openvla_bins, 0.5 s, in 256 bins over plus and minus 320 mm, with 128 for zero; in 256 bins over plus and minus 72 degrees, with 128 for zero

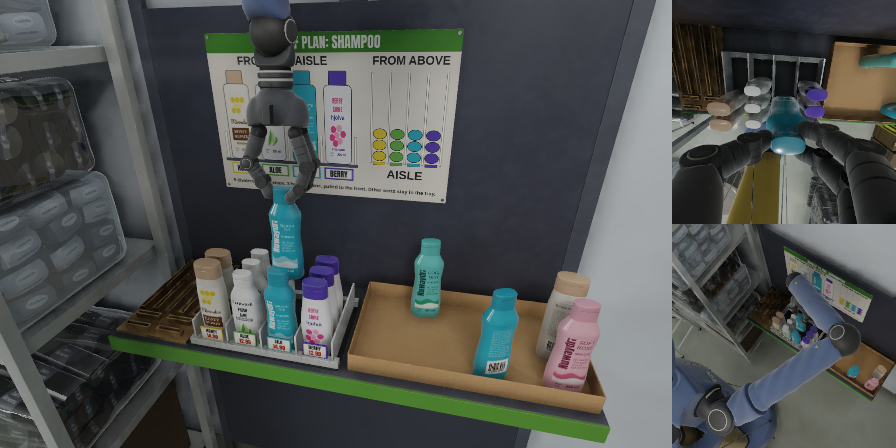R -101 -63 746, 0 94 33, 97 8 -23, 25, tips 0 -24 176, 15 25 178, -15 23 178. Base. Camera 605, -2 -89 -45

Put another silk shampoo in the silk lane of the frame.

128 146 137 128 128 128 17 128 128 128 128 128 128 128 128 128 128 128 128
